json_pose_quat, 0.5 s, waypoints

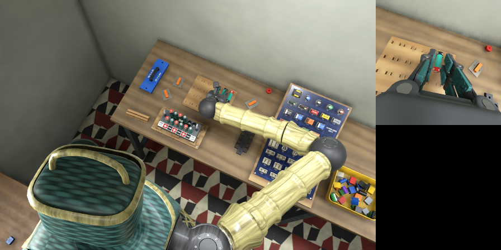R 759 -95 871, 70 -7 -71, -11 -99 0, 22. Base. Camera 64 -168 2269, 33 11 -94, 34 -94 1
{"arm": {"position": [0.759, -0.095, 0.871], "rotation": [0.020, 0.922, -0.049, 0.383], "gripper": 0.022}, "base": [0.000, 0.000, 0.000]}

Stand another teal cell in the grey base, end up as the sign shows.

{"arm": {"position": [0.759, -0.100, 0.839], "rotation": [0.023, 0.922, -0.052, 0.382]}}
